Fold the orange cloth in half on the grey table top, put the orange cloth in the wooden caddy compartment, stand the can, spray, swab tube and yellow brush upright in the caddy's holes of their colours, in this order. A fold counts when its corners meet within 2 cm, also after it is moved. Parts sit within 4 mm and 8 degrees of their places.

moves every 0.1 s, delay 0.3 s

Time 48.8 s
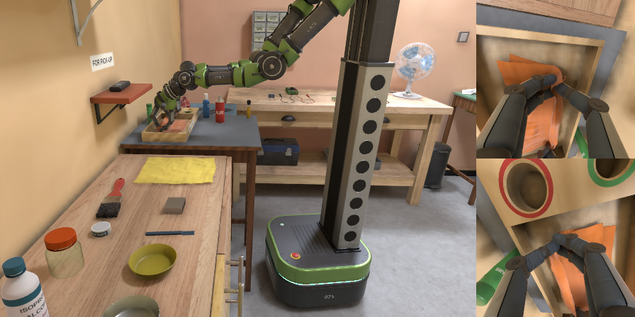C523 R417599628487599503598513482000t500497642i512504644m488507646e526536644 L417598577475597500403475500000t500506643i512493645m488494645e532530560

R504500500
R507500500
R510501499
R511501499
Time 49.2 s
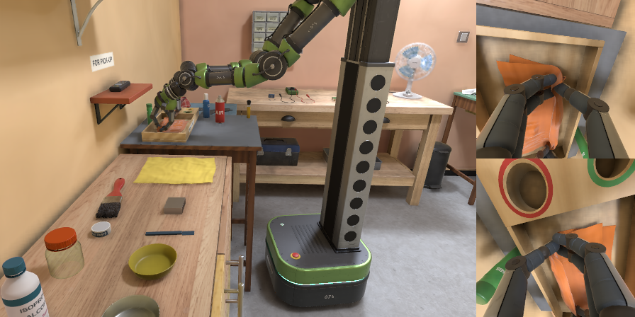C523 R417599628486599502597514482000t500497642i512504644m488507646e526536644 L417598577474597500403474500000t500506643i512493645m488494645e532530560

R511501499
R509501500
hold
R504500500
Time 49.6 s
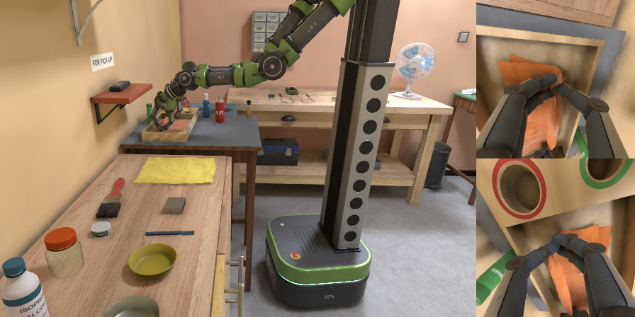C523 R420600628486599502597514482000t500497642i512504644m488507646e529538644 L417598577474597500403474500000t500506643i512493645m488494645e532530560

hold
R502499500
hold
hold
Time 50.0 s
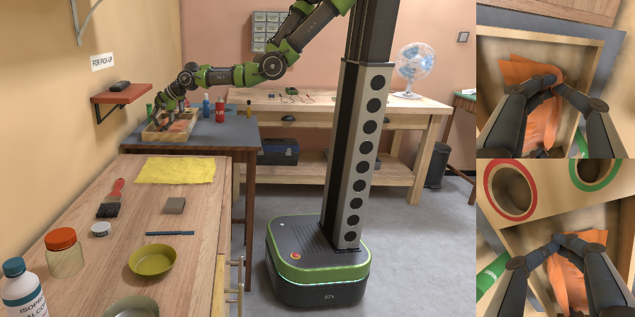C523 R422600628486599502597514482000t500497642i512504644m488507646e531539644 L417598577474597500403474500000t500506643i512493645m488494645e532530560

Rt500507496i500496498m500491495 Lt500492496i500508497m500506497
R501498500t500497500i500503500m500499498 L501498500t500500499i500500499m500498499
Rt500487502i500512502m500508500 Lt500510502i500491501m500490501
Rt500483503i500514503m500511501 Lt500514503i500488501m500487502
Rt500484503m500512502 Lt500514503i500488501
R501497500t500492501i500507501m500507501 L501497499t500507501i500493501
R501494500 L501493499
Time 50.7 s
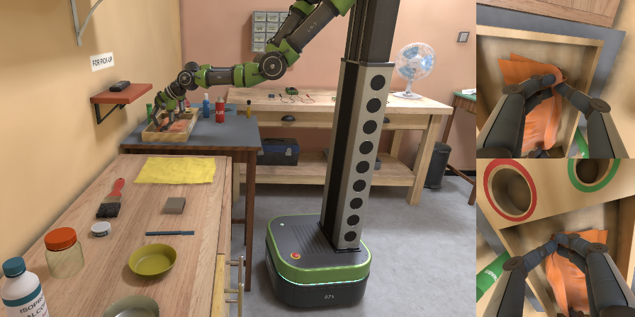C523 R422600628486599502597514482007t500488644i512512645m488512646e531539644 L417598577474597500403474500009t500513644i512487646m488487645e532530560

R501489500 L502489499m500499500
R501486500 L502486500
R501485499 L502485500
R502489499 L502489500
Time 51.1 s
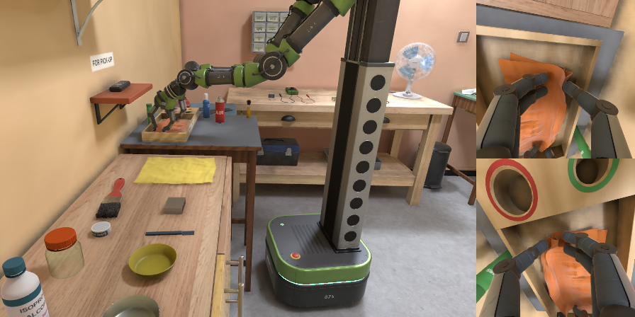C523 R422599628486599502597514482022t500480645i512519646m488519647e531539644 L417596577474596500404474500022t500520645i512481647m488481647e532531560

hold
R501497500
hold
hold
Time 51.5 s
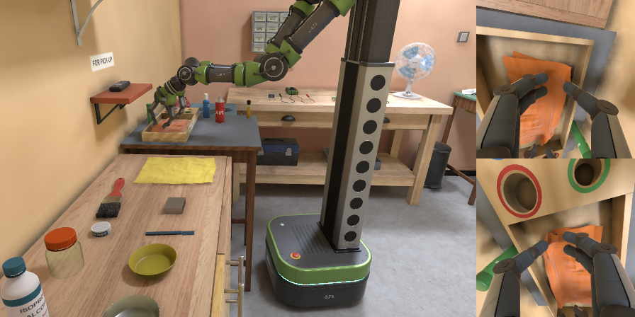C523 R422595628486599502597514482022t500480645i512519646m488519647e531539644 L417593577474597500403474500022t500520645i512481647m488481647e533531559

hold
R503501492501500502500t500503500i500496500m500495500 L506503499500500499500t500497500i500504500m500504500
R504503483501500504500t500504500 L512507498t500496500i500505500m500505500
R506508477501500505500i500496500 L515513498
R506512478501500506500m500498499 L514517498500500499500i500502499m500502499
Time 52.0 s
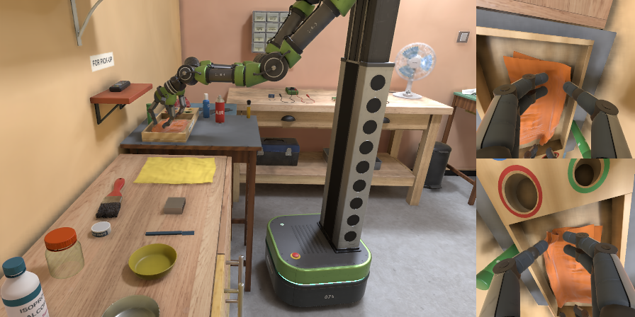C523 R422595628486599502597514482022t500480645i512519646m488519647e531539644 L417593577474597500403474500022t500520645i512481647m488481647e533531559

R505515485t500506498i500495498m500494498 L510517498t500493498i500506498m500506498
R503514492t500501500i500499500m500498500 L505514499t500499500i500502500m500502500
R501509498t500505499i500496499m500496499 L502509500t500495498i500504499m500504499
Rt500498501i500502501m500503501 Lt500502501i500498501m500498501
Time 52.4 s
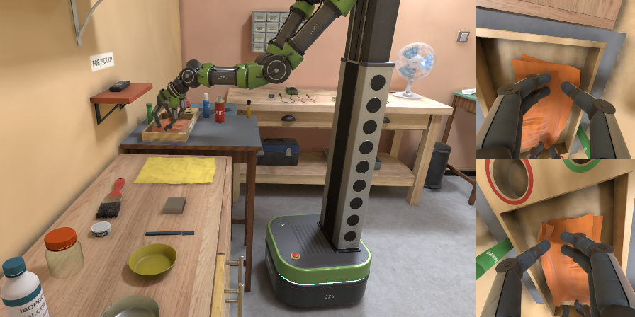C523 R423598621481598503596520482014t500484645i512515646m488514646e534540642 L421597576475597500403475500014t500516645i512485646m488486646e536534559

R503501500 L499500500t500502501
R506499499i500502501 L498499499m500497501
R508499499 L496498499
R508499499 L495499499
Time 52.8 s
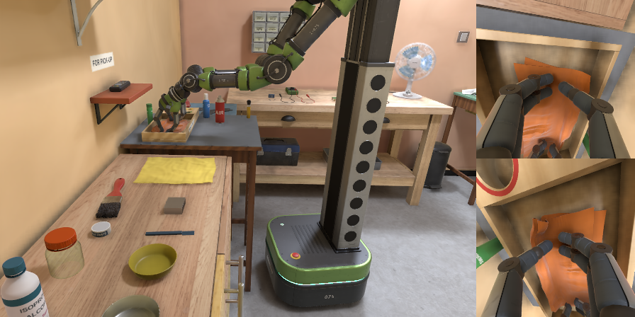C523 R423601620480598503596521483009t500487644i512513646m488512646e534540642 L422601576476597500403476500008t500513644i512488646m488488646e536534559

R507499499 L495499499
R507499499 L496499499
R506494499 L498493499
R504487499 L500486499
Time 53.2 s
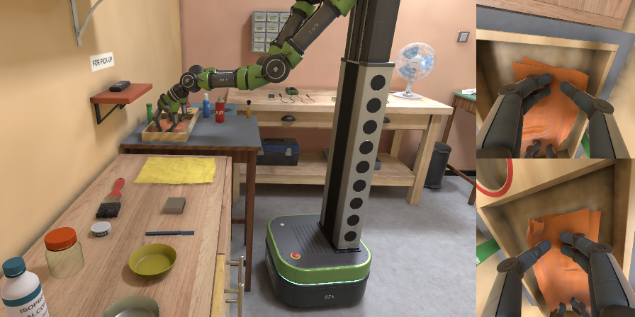C523 R425601620480598503596521482013t500485645i512514647m488514646e536541642 L420601576475597500403475501012t500515645i512486646m488486646e534532559

R502476499 L501477499
R501470500 L501470499
R501467500 L501468500
R501470500 L501470500
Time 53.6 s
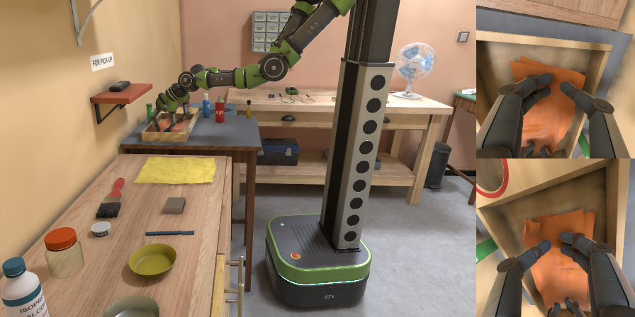C523 R427599619480598504596521483013t500485645i512514647m488514646e537542642 L419598576476597500403476500012t500515645i512486646m488486646e534532559

R501479500 L502479500
hold
hold
hold
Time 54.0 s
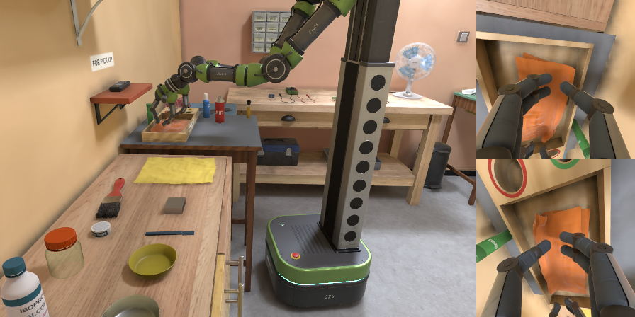C523 R427589619480598503596521482013t500485645i512514647m488514646e537542642 L419588576475597500403475501012t500515645i512486646m488486646e535533559

hold
R497508502500500499500
R493518503500500498500
R489528504
R489533504500500498500
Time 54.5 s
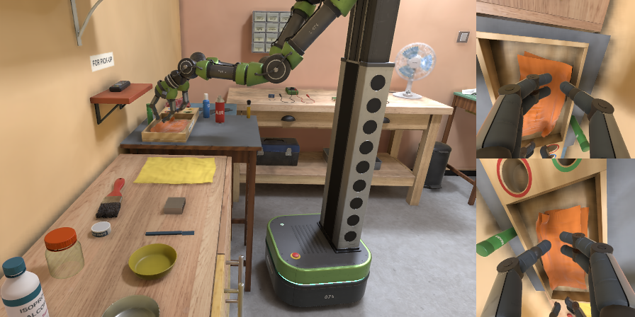C523 R427587619480598503596521483013t500485645i512514647m488514646e537542642 L419587576476597500403476500012t500515645i512486646m488486646e535533559

R492530503
R497523502499500499500
R500513501
R502505500
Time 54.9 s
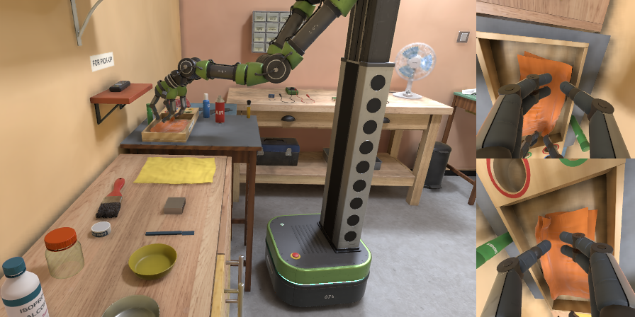C523 R423597621482598504597518483013t500485645i512514647m488514646e532539642 L419587576476597500403476500012t500515645i512486646m488486646e535533559

R504500499
R508499498
R510499497
R511499497
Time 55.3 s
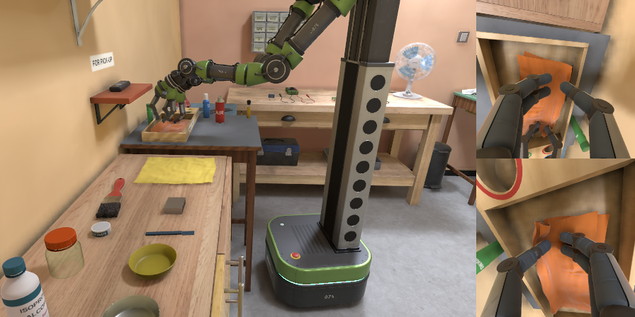C523 R422601621483599503597517482013t500485645i512514647m488514646e532539642 L419587576475597500403475500012t500515645i512486646m488486646e535533559

R510499497
R510499498
hold
hold
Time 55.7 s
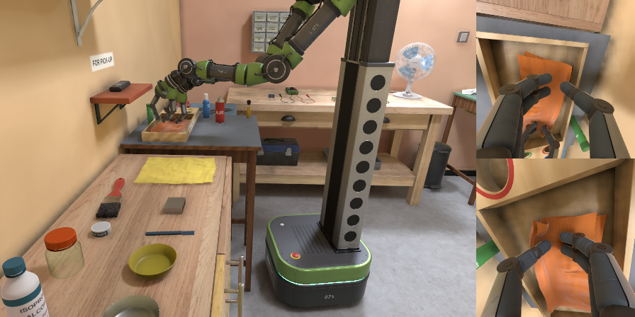C523 R425601620483598503597517482013t500485645i512514647m488514646e534541642 L419587576476597500403476500012t500515645i512486646m488486646e535533559

hold
hold
R504500499
R506500499
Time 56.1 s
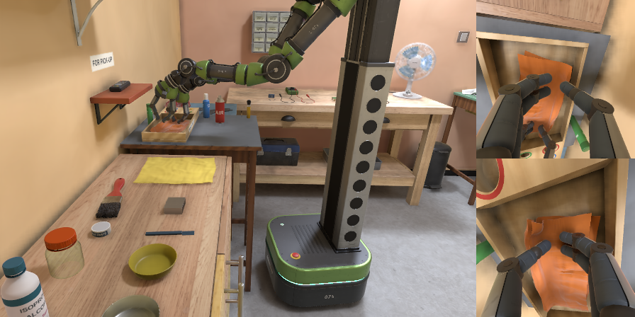C523 R427601620483599503597517482013t500485645i512514647m488514646e536541642 L419587576476597500403476500012t500515645i512486646m488486646e535533559

R508500499
R508499499
R508499499 L501499500
R508499499i500501500
hold
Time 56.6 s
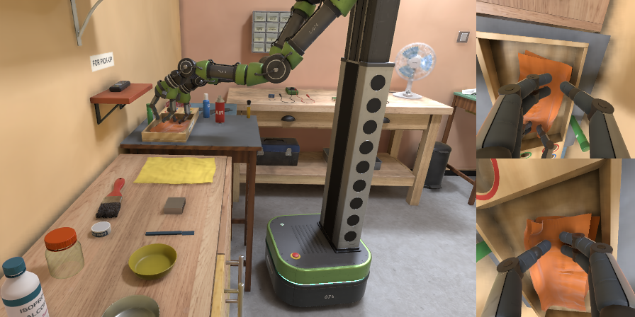C523 R429601619483598503597517482012t500485645i512514647m488514646e537542642 L419587576475597500403475500012t500515645i512486646m488486646e535533559

hold
hold
hold
R501494499t500491500i500509500m500509500
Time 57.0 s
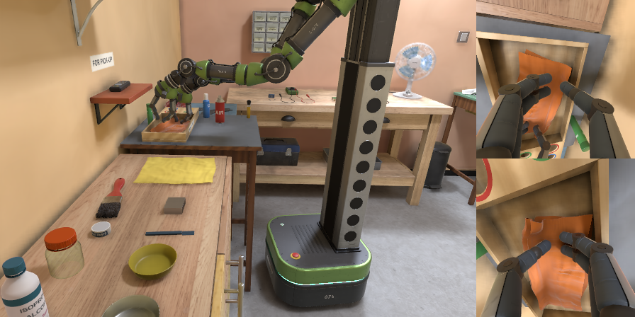C523 R431601619483598503597517482013t500485645i512514646m488514646e539543643 L419587576475597500403475500012t500515645i512486646m488486646e535533559

R501488499t500486500i500514500m500514500
R501480499
R501475500
R501470500i500503500m500503500
R501467500
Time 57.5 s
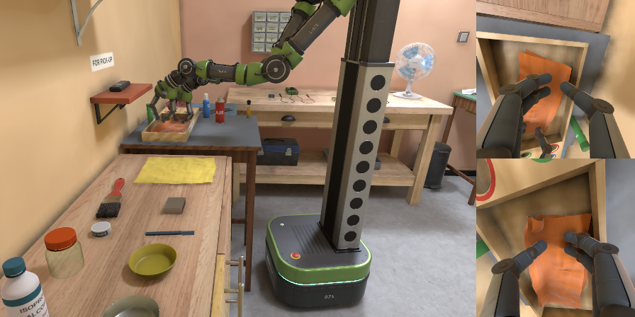C523 R430598619483598503597517482034t500473645i512525647m488525647e539543643 L419587576476597500403476500012t500515645i512486646m488486646e535533559

R501469500
R501475500
R501485500
hold
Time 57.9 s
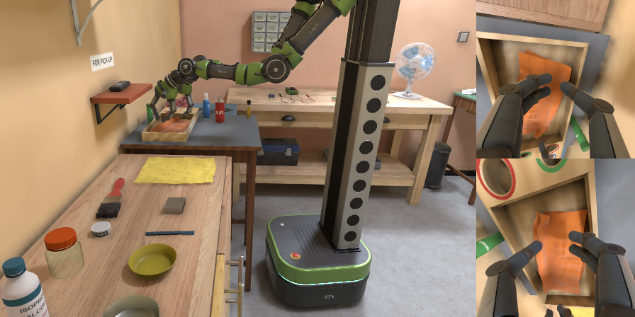C523 R431589619483598503597517482040t500471645i512528647m488528647e539543643 L419587576476597500403476500012t500515645i512486646m488486646e535533559

hold
hold
R505490502500501500500t500495500i500505500m500505500 L512497498500499499500t500505500i500495500m500495500
R511481505500502499500t500487500i500513500m500513500 L524495496501497497500t500513500i500487500m500487500
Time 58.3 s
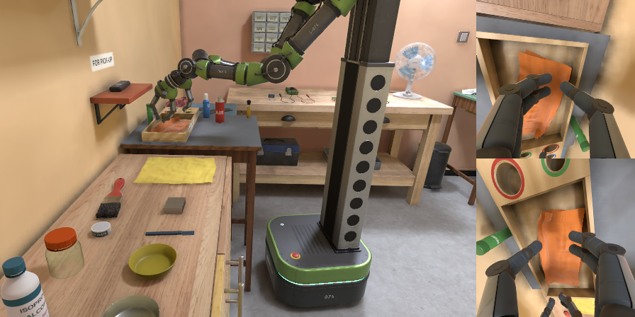C523 R430585619483598503597517482040t500471645i512528647m488528647e539543643 L419587576476597500403476500012t500515645i512486646m488486646e535533559

R526472511500504497500i500513500 L541492493501494496500t500521500i500479500m500479500
R541469517499505496500 L554490490501492494500t500520500i500480500m500480500
R554469523498507494500 L563488489501490494500t500513500
R562472527498508493500m500502500 L567488488501490493500
R566474529498509493500 L568488488501490492500
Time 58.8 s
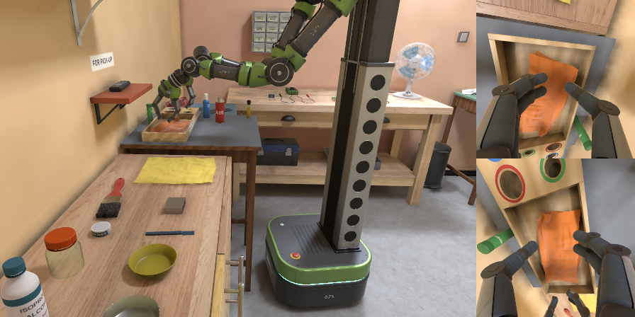C523 R435579621485599503597516480061t500460645i512539647m488538647e542545644 L427585574478598500402478496041t500530646i512472647m488472647e544539557

R566477530498509492500 L567488488501490492500
R564481529498509492500 L567488488501490492500
R560487527499509492500 L567488488501489492500
R547499520499507494500 L567489488501489492500
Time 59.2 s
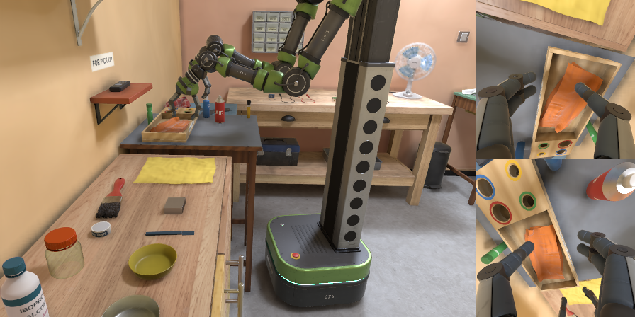C523 R455570630491600501595509471066t500458645i512541647m488541647e554549649 L449582570486599499402486485059t500539645i512463646m488462646e559547555

R532508514 L564489488501490492500
R516510507500502498500 L553491490501492493500
L540493493500494495500
L523496496
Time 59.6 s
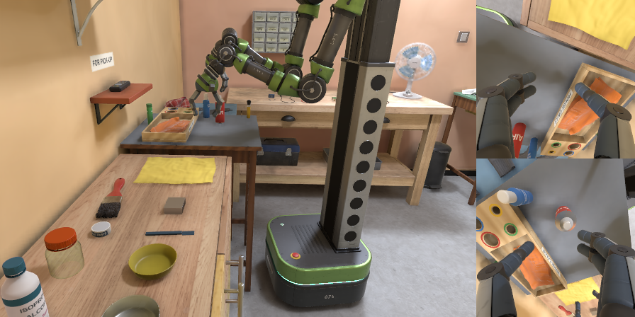C523 R473566638499600500593501462066t500458645i512541647m488541647e565552653 L471578567494600500404494473059t500539645i512463646m488462646e573551552

L512498498500498498500
hold
L502499500500500499500
hold
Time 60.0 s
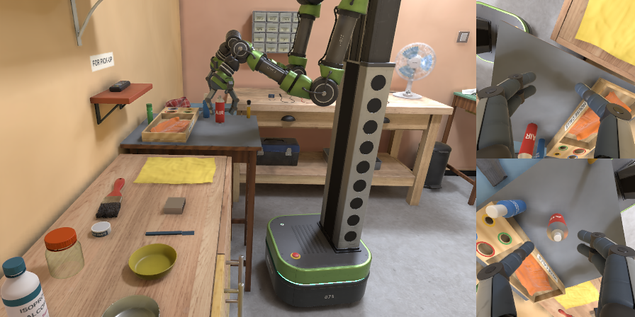C523 R476569639500600500592500461066t500458645i512541647m488541647e566552653 L484576564499600500406499467059t500539645i512462646m488462646e579552550

R502499500
R502505500t500509500i500492500m500492500
R502515500t500512500i500488500m500488500
R501529500t500512500i500488500m500488500
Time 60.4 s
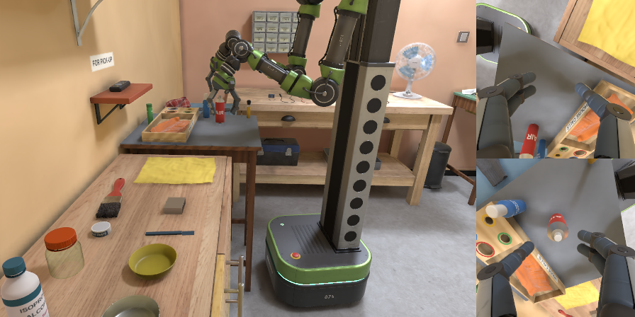C523 R476569639500600500592500461066t500458645i512541647m488541647e566552653 L484576564500600500406500467059t500539645i512462646m488462646e579552550

R501541500t500501500i500499500m500499500
R501544500t500506499i500495499m500495499
R501538500t500501500i500499500m500499500
R501526500t500507499i500494499m500493499
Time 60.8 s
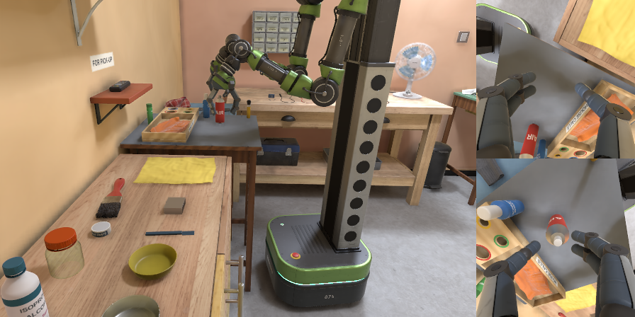C523 R476576639500600500592500461044t500469645i512531647m488530647e569553654 L484576564500600500406500467059t500539645i512462646m488462646e579552550

R501514500t500511497i500491498m500490498
Rt500514496i500488497m500488497
hold
Rt500513497i500489498m500489498
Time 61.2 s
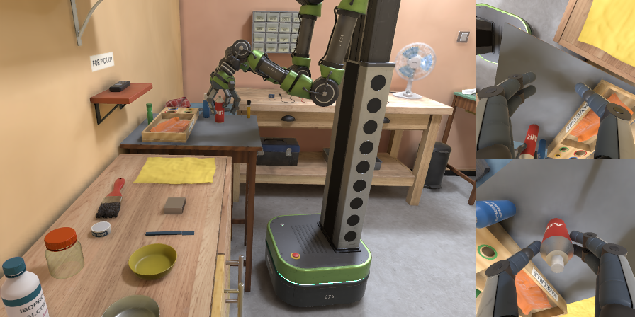C523 R476587639500600500592500461038t500472644i512528646m488528646e572553655 L484576564500600500406500467059t500539645i512462646m488462646e579552550

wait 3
R501496500
R500485500
R492471502
R478456503500501500500
